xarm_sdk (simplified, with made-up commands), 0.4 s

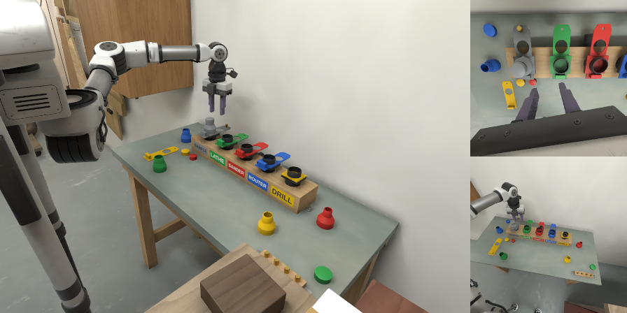R 759 231 230, 0 0 -100, 40 -92 0, 41. Base. Camera 219 -726 640, 48 73 -49, 84 -54 3
arm.set_servo_cartesian([758.7, 231.1, 230.4, -180.0, 0.2, 23.4])
arm.set_gripper_position(315)
base.move(0.0, 0.0, 0.0)

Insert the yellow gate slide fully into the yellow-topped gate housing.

arm.set_servo_cartesian([758.8, 231.2, 230.1, -180.0, 0.2, 23.4])
base.move(46.2, 0.9, 11.9)
